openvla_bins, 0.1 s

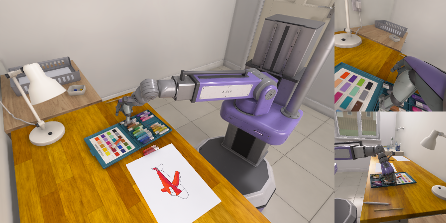R -211 32 893, -32 86 39, -60 -51 62, 44, tips 15 5 121, 15 90 121, 6 36 87, -9 31 78, -18 32 70. Camera 624, 2 -78 -62

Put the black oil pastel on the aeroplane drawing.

128 129 128 128 127 127 117 128 129 126 128 126 126 128 128 128 128 128 128 128 128 128
